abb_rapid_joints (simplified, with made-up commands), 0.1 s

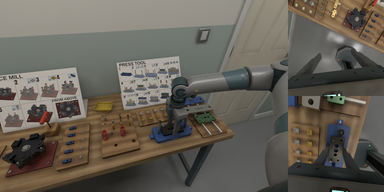R joints 97 63 -112 121 -96 75 -24, 492 -350 856, 0 0 -100, -99 13 0, 56. L joints 110 75 -77 128 -65 112 -98, 391 402 1125, -1 0 -100, 41 -91 0, 128. Torso joints 679. Base. Camera 135 -34 1418, 73 -31 -61, -39 -92 0
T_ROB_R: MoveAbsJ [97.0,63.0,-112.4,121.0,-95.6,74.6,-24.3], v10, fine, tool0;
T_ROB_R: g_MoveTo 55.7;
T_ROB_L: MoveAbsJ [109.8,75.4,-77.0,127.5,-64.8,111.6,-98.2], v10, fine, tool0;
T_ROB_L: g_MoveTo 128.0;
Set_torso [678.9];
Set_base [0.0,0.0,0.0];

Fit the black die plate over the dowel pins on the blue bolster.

T_ROB_R: MoveAbsJ [97.0,63.1,-112.3,121.0,-95.6,74.7,-23.9], v10, fine, tool0;
T_ROB_R: g_MoveTo 65.7;
Set_base [0.1,0.0,0.0];
